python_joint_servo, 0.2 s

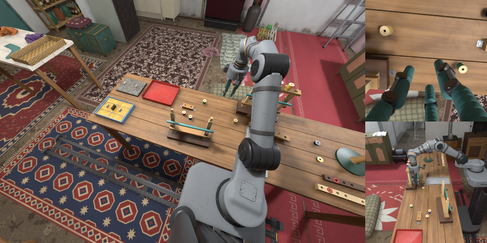R joints 6 -21 46 65 -22 81 -56, 662 100 237, -1 2 -100, -73 69 2, 39. Torso joints 836. Base. Camera 6 191 854, 49 16 -86, 32 -95 0
arm.servo_j([0.112, -0.358, 0.807, 1.140, -0.386, 1.420, -0.981])
arm.gripper.move(0.039)
torso.move(0.836)
base.move(0.000, 0.000, 0.000)

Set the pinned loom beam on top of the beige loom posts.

arm.servo_j([0.112, -0.358, 0.807, 1.140, -0.388, 1.420, -0.979])
base.move(0.000, 0.011, -0.033)
